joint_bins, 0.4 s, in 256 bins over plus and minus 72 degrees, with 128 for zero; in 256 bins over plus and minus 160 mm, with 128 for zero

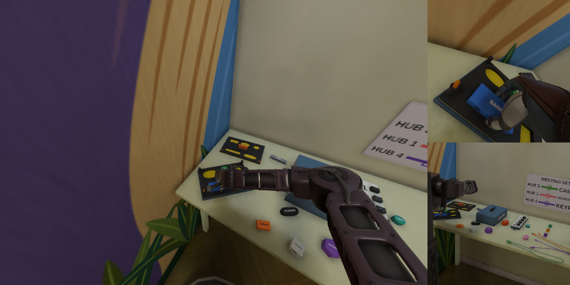R joints 80 9 -114 89 38 -49 79, 503 102 815, 0 1 -100, 88 48 1, 39, tips 13 13 104, 20 64 105, 6 65 105, -9 35 47, -18 35 43. Torso joints 665. Base. Camera 133 23 1395, 73 21 -65, 28 -96 0

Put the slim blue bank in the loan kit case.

128 128 128 128 128 128 128 147 127 113 130 128 138 129 128 137 129 128 128 128 128 128 128 128 128 128 128
